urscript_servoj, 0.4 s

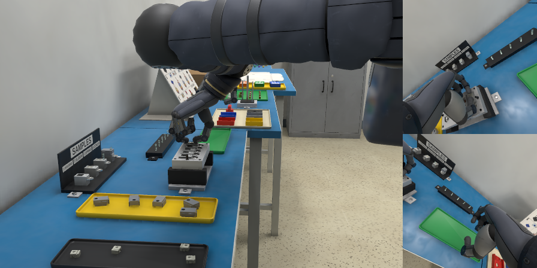R joints 111 67 -122 107 78 -41 27, 553 -306 110, 0 0 -100, 94 33 0, 22, tips 17 21 107, 17 72 108, 6 44 74, -10 41 66, -21 39 60. L joints 87 1 -101 92 53 -97 117, 512 -64 62, 0 0 -100, -91 -41 0, 2, tips 18 -34 106, 20 -57 108, 6 -45 63, -10 -43 56, -22 -42 51. Torso joints 688. Base. Camera 73 739 331, 44 -86 -26, -89 -45 -1
servoj([1.9415, 1.1696, -2.1341, 1.8738, 1.3553, -0.7163, 0.4745]) # right
rq_move(198) # right
set_thumb([0.017, 0.021, 0.107]) # right
set_index([0.017, 0.072, 0.108]) # right
set_middle([0.006, 0.044, 0.074]) # right
set_ring([-0.010, 0.041, 0.066]) # right
set_little([-0.021, 0.039, 0.060]) # right
servoj([1.5139, 0.0191, -1.7564, 1.6092, 0.9290, -1.6847, 2.0423]) # left
rq_move(249) # left
set_thumb([0.018, -0.034, 0.106]) # left
set_index([0.020, -0.057, 0.108]) # left
set_middle([0.006, -0.045, 0.063]) # left
set_ring([-0.010, -0.043, 0.056]) # left
set_little([-0.022, -0.042, 0.051]) # left
set_torso([0.688])
set_base([0.000, 0.000, 0.0000])

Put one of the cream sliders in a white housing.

rq_move(197) # right
set_thumb([0.016, 0.022, 0.106]) # right
set_ring([-0.010, 0.040, 0.066]) # right
set_little([-0.021, 0.039, 0.059]) # right
rq_move(243) # left
set_thumb([0.018, -0.032, 0.107]) # left
set_index([0.020, -0.059, 0.108]) # left
set_little([-0.021, -0.042, 0.051]) # left
set_base([0.000, 0.000, 0.0002])
